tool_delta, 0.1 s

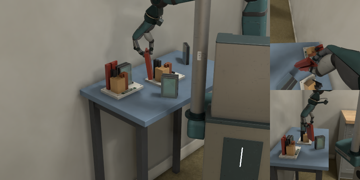R 36 575 1519, 28 96 7, -95 26 19, 13, tips 15 32 124, 23 60 126, 6 61 125. Base. Camera 781, -1 44 90, 100 2 0

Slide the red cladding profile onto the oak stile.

R442497490506506514487t503522492i498484494m500489495 B500500500
